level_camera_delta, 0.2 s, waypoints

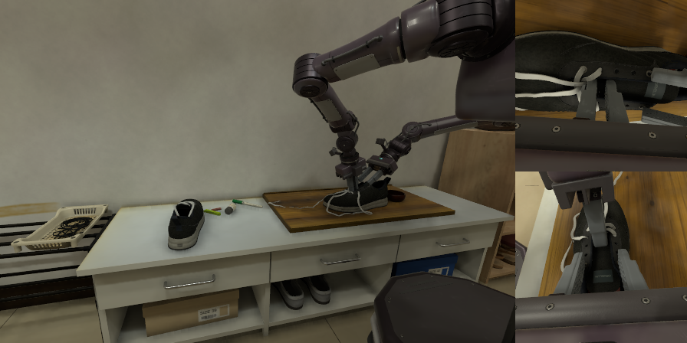R 447 278 962, -73 63 -27, -35 0 94, 41. L 394 307 941, 29 94 18, 88 -34 33, 10. Base. Camera 808, 1 25 97, 100 -2 0

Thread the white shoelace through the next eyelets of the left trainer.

R502503501501500498499 L502505500500500500500 B500500500
